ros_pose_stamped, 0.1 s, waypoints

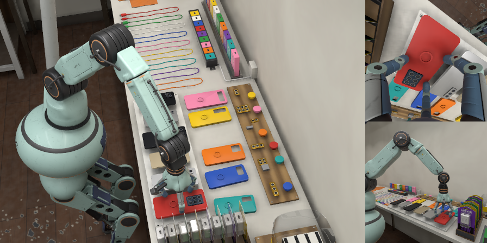R 287 -413 62, 0 0 -100, -2 100 0, 79, tips 0 -48 147, 41 24 146, -41 24 146. Base. Camera 210 -1424 1458, 8 69 -72, 98 -17 -6
pose: {position: {x: 0.2866, y: -0.4131, z: 0.0620}, orientation: {x: 0.009, y: -1.000, z: -0.001, w: 0.002}}
gripper: {position: 0.0793}
thumb: {thumb_x: 0.0000, thumb_y: -0.0483, thumb_z: 0.1469}
index: {index_x: 0.0412, index_y: 0.0237, index_z: 0.1464}
middle: {middle_x: -0.0407, middle_y: 0.0239, middle_z: 0.1461}
base: {forward: 0.0000, left: 0.0000, turn_left: 0.000}

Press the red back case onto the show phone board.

pose: {position: {x: 0.2866, y: -0.4131, z: 0.0460}, orientation: {x: 0.009, y: -1.000, z: 0.003, w: 0.004}}
gripper: {position: 0.0814}
thumb: {thumb_x: 0.0000, thumb_y: -0.0490, thumb_z: 0.1470}
index: {index_x: 0.0423, index_y: 0.0241, index_z: 0.1467}
middle: {middle_x: -0.0427, middle_y: 0.0247, middle_z: 0.1473}
base: {forward: 0.0001, left: 0.0004, turn_left: 0.000}
